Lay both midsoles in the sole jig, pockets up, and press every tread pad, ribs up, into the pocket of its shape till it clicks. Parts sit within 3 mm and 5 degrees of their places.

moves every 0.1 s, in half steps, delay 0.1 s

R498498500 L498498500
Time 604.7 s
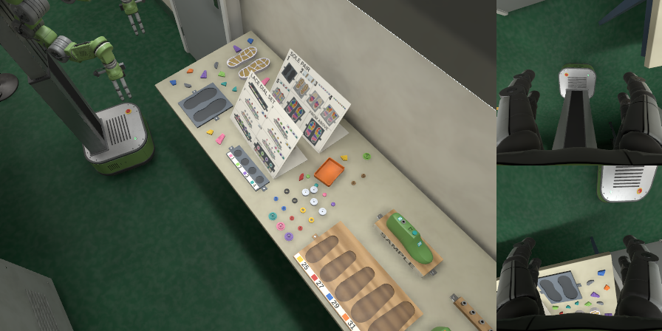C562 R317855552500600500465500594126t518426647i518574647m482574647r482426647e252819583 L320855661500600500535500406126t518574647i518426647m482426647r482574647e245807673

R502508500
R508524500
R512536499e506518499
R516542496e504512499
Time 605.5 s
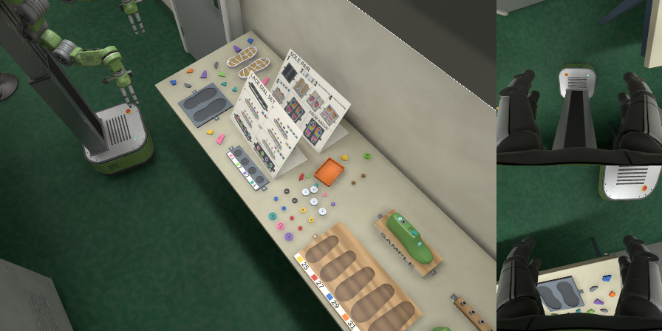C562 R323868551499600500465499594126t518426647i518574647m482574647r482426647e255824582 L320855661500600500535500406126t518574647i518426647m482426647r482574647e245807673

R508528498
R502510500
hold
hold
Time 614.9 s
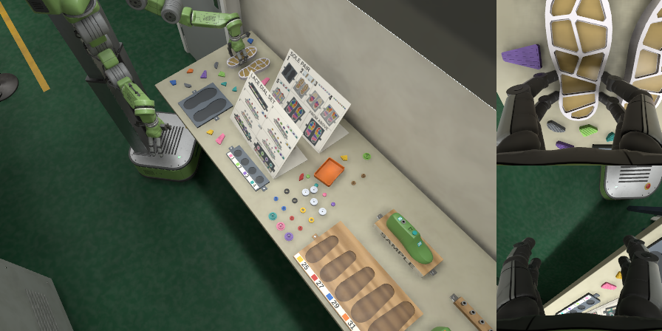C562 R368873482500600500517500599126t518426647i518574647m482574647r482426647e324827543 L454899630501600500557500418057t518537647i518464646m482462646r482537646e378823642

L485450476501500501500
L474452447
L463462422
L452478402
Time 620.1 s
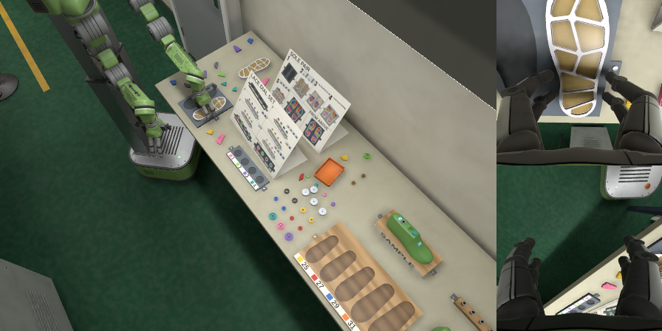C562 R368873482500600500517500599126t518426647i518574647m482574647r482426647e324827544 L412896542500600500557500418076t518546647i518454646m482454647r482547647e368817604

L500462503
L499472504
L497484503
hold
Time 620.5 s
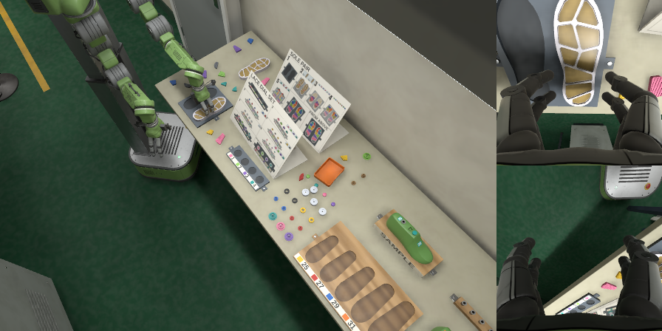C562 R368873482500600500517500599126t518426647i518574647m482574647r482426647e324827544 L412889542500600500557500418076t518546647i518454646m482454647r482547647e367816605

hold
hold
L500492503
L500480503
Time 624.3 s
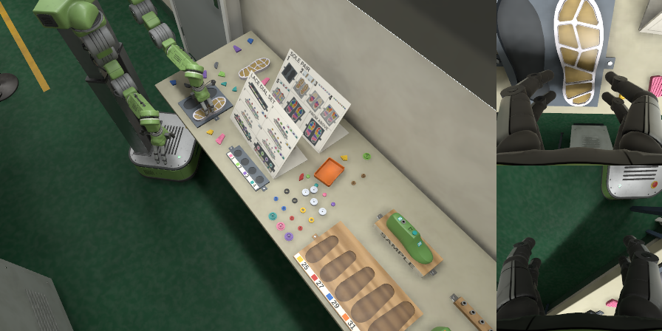C562 R368890482500600500517500599126t518426647i518574647m482574647r482426647e324844544 L412890542500600500557500418076t518546647i518454646m482454647r482547647e367828605

Rt500508500i500492500m500492500r500508500 L514498523
Rt500512500i500488500m500488500r500512500 L532496541i500499500
Rt500511500i500489500m500489500r500511500 L547494560
Rt500508500i500489500m500489500r500511500 L561496577
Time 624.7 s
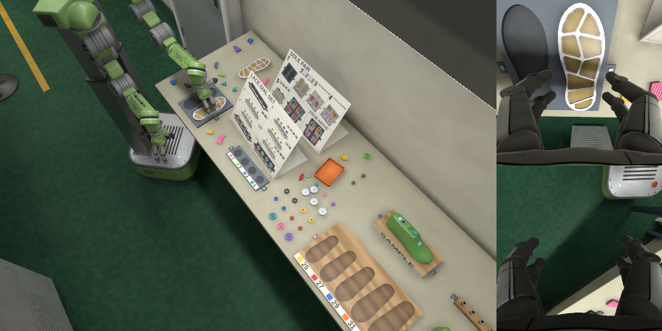C562 R368890482500600500517500599115t518434647i518565647m482565647r482435647e324844544 L416889546500600500557500418078t518547647i518453647m482454647r482547647e368829607

Rt500505500i500489500m500489500r500511500 L570500588500502500500
Rt500505500i500489500m500489500r500511500 L577500593
Rt500506500i500489500m500489500r500511500 L577498593
Rt500507500i500489496m500489496r500511496 L577498596
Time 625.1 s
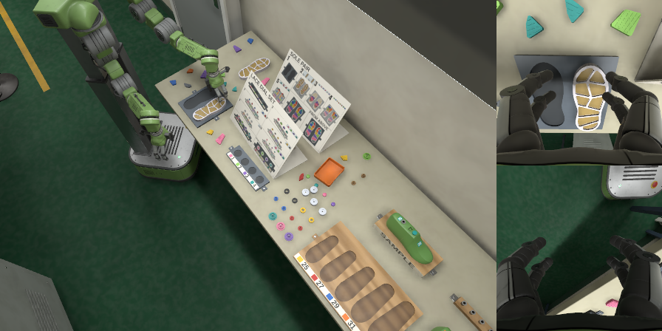C562 R368890482500600500517500599092t518444647i518552647m482552647r482448647e324844544 L431889564500600500556500417078t518547647i518453647m482454647r482547647e373829615

Rt500508500i500489491m500489491r500511491 L575498594
Rt500509499i500488485m500488485r500512485 L577498593
Rt500509496i500489488m500489488r500511488 L577498593500502500500
Rt500509491i500496493m500496493r500504493 L578498594
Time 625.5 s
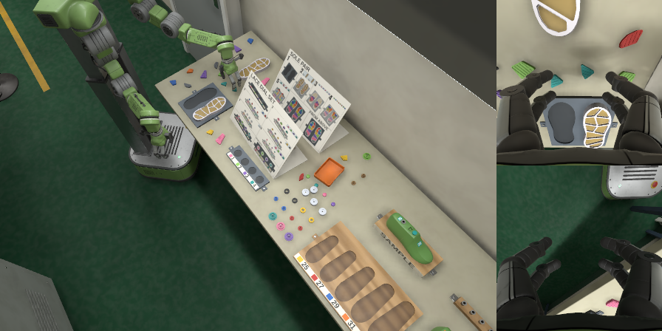C562 R368890482500600500517500599067t518453647i518536638m482536638r482464638e324844543 L448889584500600500556500417078t518547647i518453647m482454647r482547647e381828623

Rt500509488i500497497m500497497r500503497 L573500591
Rt500511489i500502500m500502500r500498500 L566498581
Rt500511497i500490496m500490496r500510496 L553498568
Rt500497503i500498500m500498500r500502500 L536498548
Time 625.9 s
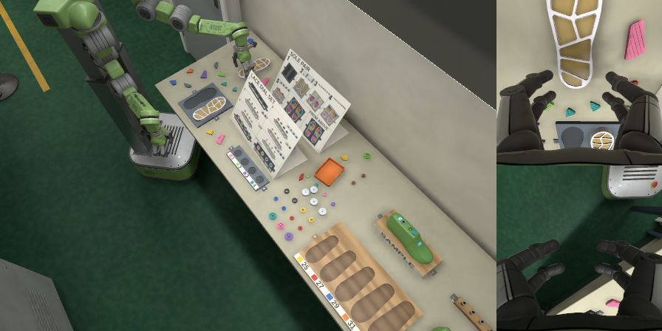C562 R368890482500600500517500599048t518467634i518531631m482531631r482469631e324844544 L464889603499600499556500417078t518547647i518453647m482454647r482547647e392823629

Rt500497499 L520498528
Rt500500495
Rt500504495 L500498503
Rt500508497i500488495m500488495r500512495
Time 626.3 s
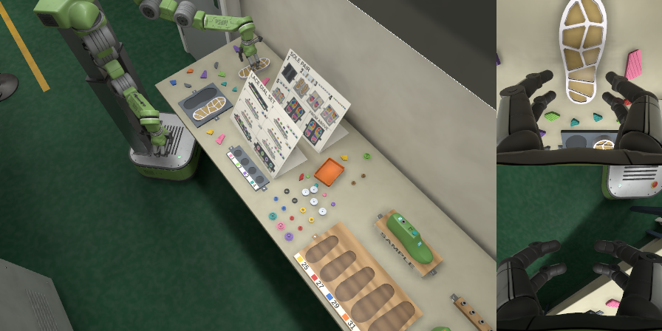C562 R368890483500600500517500599044t518468633i518528631m482528631r482472631e324844544 L470889610499600500556500417078t518547647i518453647m482454647r482547647e396821631

Rt500500499i500501500m500501500r500499500 L499498501
Rt500499500 L499500501
L499508499
L500518497500498497500
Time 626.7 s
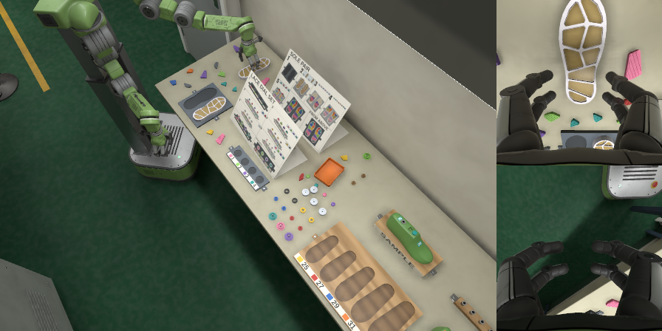C562 R368890482500600500517500599039t518471630i518526630m482526630r482474630e324844544 L470889610500600500556500417078t518547647i518453647m482454647r482547647e396821631

L500530497500496497500
L499536499
L499536499500498500500
L499530501
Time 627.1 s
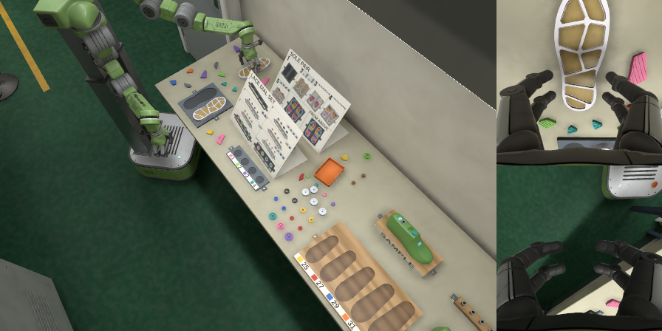C562 R368890482500600500517500599042t518471631i518529631m482529631r482471631e324844544 L470896609500600500557500418078t518547647i518453647m482454647r482547647e397824631

L499520501
L499510501
hold
hold
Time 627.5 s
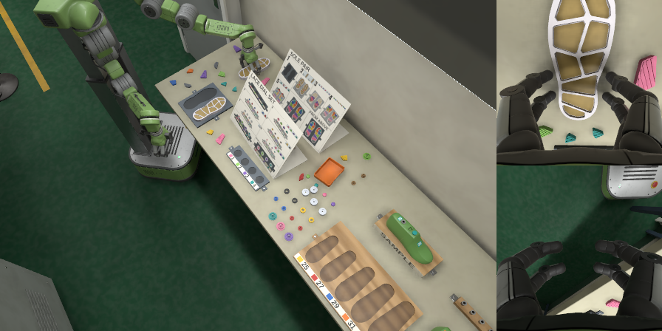C562 R368890482500600500517500599042t518471631i518529631m482529631r482471631e324844544 L471901609500600500558500418078t518547647i518453647m482454647r482547647e397824631

hold
Lt500495500i500506500m500505500r500494500
Lt500489500i500511500m500511500r500489500
L496498501t500489500i500512500m500512500r500488500
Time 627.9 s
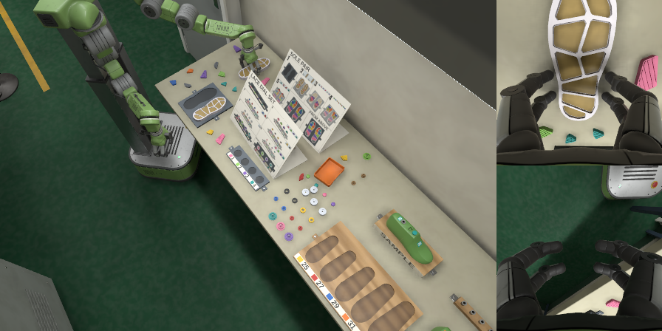C562 R368890482500600500517500599042t518471631i518529631m482529631r482471631e324844544 L471900609500600500558500418072t518544647i518456647m482456647r482545647e397824631

Lt500498500i500504500m500504500r500496500
Lt500495499i500510499m500510499r500490499
L499498501t500489498i500517497m500517497r500482497
Lt500486497i500520496m500520496r500478496
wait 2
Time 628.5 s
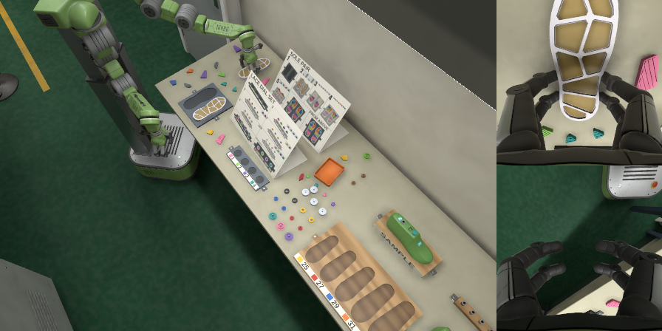C562 R368890482500600500517500599042t518471631i518529631m482529631r482471631e324844544 L470901609500600500558500418057t518536646i518463646m482463647r482538647e397825631

L499490501t500488498
L496478501
L489464497
L479452490
L456450476
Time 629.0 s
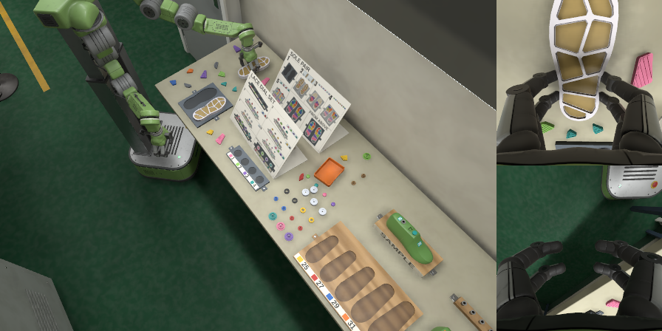C562 R368890482500600500517500599042t518471631i518529631m482529631r482471631e324844544 L470896609500600500558500418057t518536646i518463646m482463647r482538647e395824631

L434458461
L413476448
L402490440
L395498435
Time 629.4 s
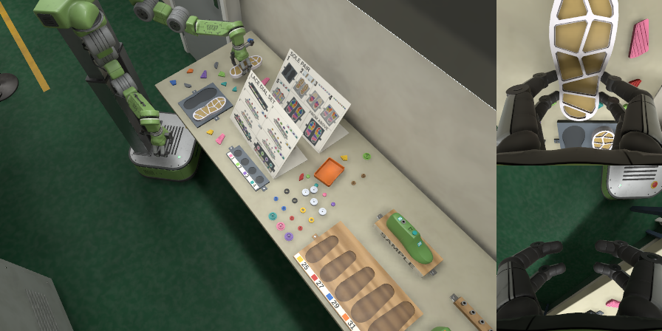C562 R368890482500600500517500599042t518471631i518529631m482529631r482471631e324844544 L454888599501600500558499418057t518536646i518463646m482463647r482538647e380829629

L393500434500500503500
L392500435
L393500434
L393502434
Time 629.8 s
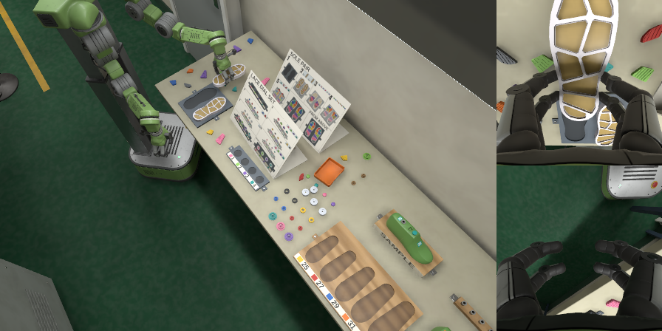C562 R368890482500600500517500599042t518471631i518529631m482529631r482471631e324844543 L432888585501600500558500418057t518536646i518463646m482463647r482538647e366834627

L392502435
L395502438
L400504441
Re500502500 L417514450e470502493
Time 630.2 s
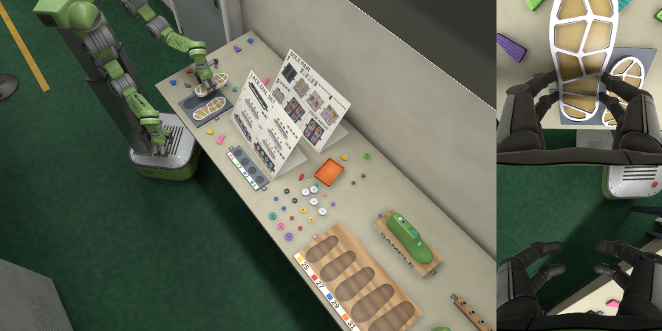C562 R368890482500600500517500599042t518471631i518529631m482529631r482471631e324844543 L412888572501600500558500418057t518536646i518463646m482463647r482538647e358836626

L435520463
L461524477
L480524488
L493518499
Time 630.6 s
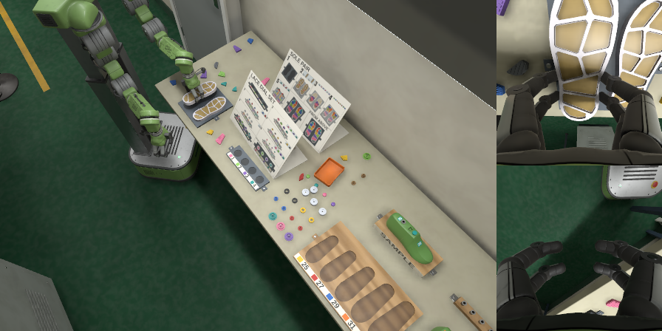C562 R368890482500600500517500599042t518471631i518529631m482529631r482471631e324845543 L398892564500600501558500418057t518536646i518463646m482463647r482538647e353837625

L497512503
hold
hold
hold
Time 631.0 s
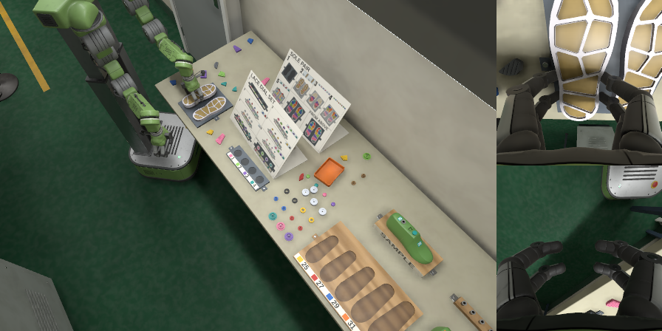C562 R368890482500600500517500599042t518471631i518529631m482529631r482471631e324845543 L398895563500600500558500418057t518536646i518463646m482463647r482538647e352839625

L499500501500498500500
L499504501
L499508501
L499510501
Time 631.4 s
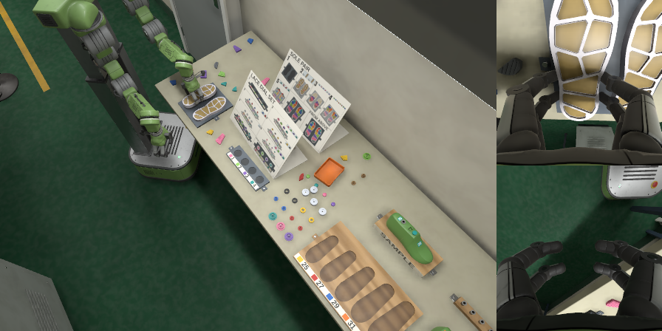C562 R368890482500600500517500599042t518471631i518529631m482529631r482471631e324845543 L398896563500600500558500419057t518536646i518463646m482463647r482538647e353839625

L499512501
L499512501
L499510501
L497508503
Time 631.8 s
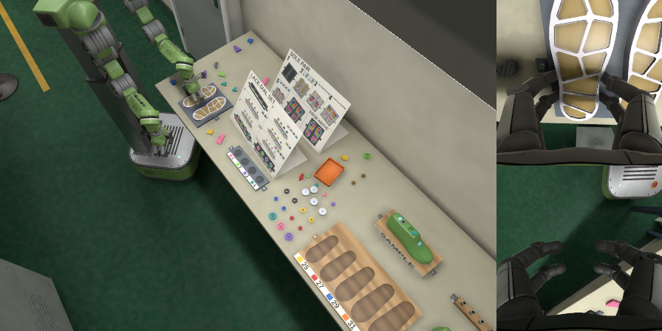C562 R368890482500600500517500599042t518471631i518529631m482529631r482471631e324845543 L398899563500600500558500419057t518536646i518463646m482463647r482538647e353840625

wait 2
Lt500491498i500514497m500515497r500484497
Lt500497500i500505500m500505500r500495500
Lt500501500i500499500m500499500r500501500
Lt500501500i500499500m500499500r500501500
Lt500502500i500498500m500498500r500502500
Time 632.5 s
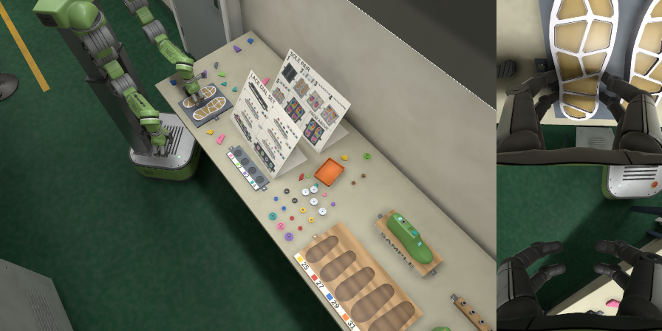C562 R368890482500600500517500599042t518471631i518529631m482529631r482471631e324845543 L397899563500600500558500419061t518538646i518462647m482461647r482540647e352840625

Lt500502500i500498500m500498500r500502500
Lt500506500i500495500m500494500r500506500
Lt500507500i500493500m500491500r500509500
Lm500491500r500509500
Lr500507500
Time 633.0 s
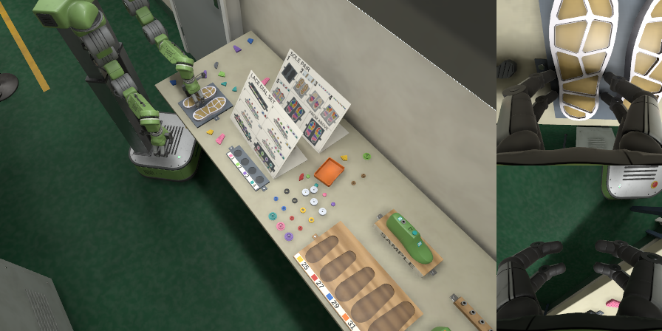C562 R368890482500600500517500599042t518471631i518529631m482529631r482471631e324845543 L397899563500600500558500419073t518545646i518456647m482455647r482546647e352840625

Lm500496500
Lm500501500
Lm500503500
Lr500501500
L500496503r500499500
L500488503
